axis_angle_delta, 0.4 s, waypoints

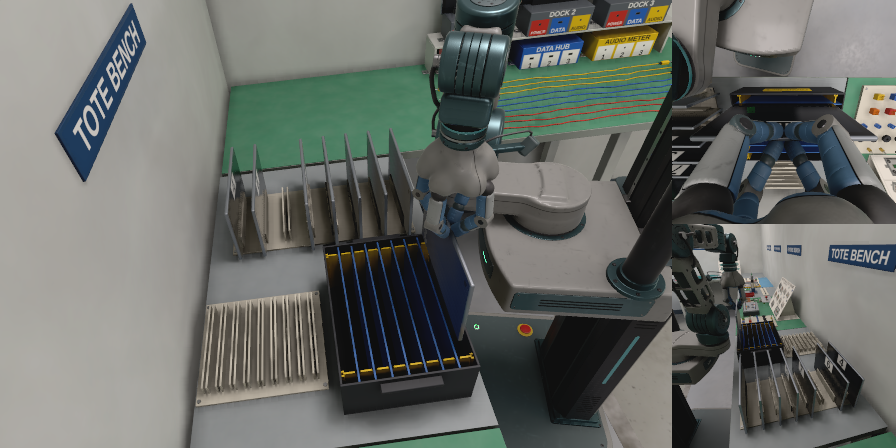R 269 188 278, 1 0 -100, 53 85 0, 9, tips 0 -14 156, 15 0 156, 0 14 156, -14 0 156. Base. Camera 347 710 795, 13 -70 -70, -99 -12 -7

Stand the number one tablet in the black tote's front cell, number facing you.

position: -0.6 0.6 -0.5; rotation: 0.61 0.75 0.25 0.5; gripper: 0.0; thumb: 0.0 2.2 -1.3; index: -3.3 0.0 -2.4; middle: 0.0 -3.4 -2.6; ring: 3.3 0.0 -2.5
base: 0.0 0.0 0.0
